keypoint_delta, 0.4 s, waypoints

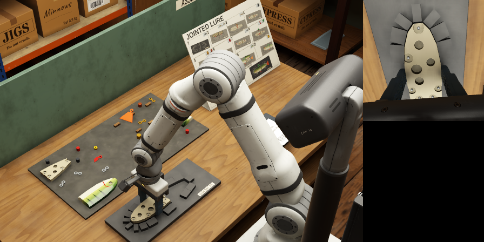R -89 1271 1075, 1 100 0, -72 1 69, 57. Base. Camera 1312, 0 66 75, 100 0 0

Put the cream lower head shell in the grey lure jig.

R500508501493499504506499492 B500500500
